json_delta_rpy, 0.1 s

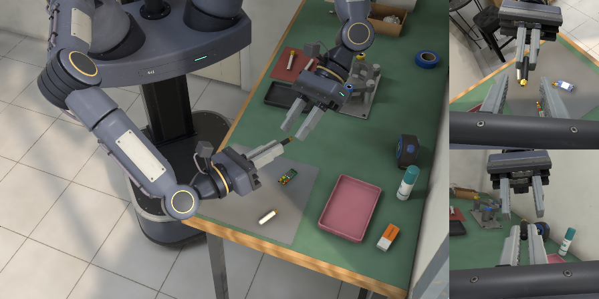R 586 81 143, -17 98 6, 93 14 33, 9. L 571 131 161, 34 -75 -57, -93 -18 -32, 40. Camera 1129 -208 863, -62 20 -76, 37 93 -5

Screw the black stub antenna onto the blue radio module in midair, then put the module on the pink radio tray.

{"right": {"position": {"x": 0.5, "y": -5.8, "z": 2.2}, "rotation": {"roll": -1.1, "pitch": -0.1, "yaw": -0.2}, "grip": 0.00}, "left": {"position": {"x": -4.4, "y": 1.2, "z": -2.2}, "rotation": {"roll": -0.1, "pitch": 1.1, "yaw": 3.2}}}
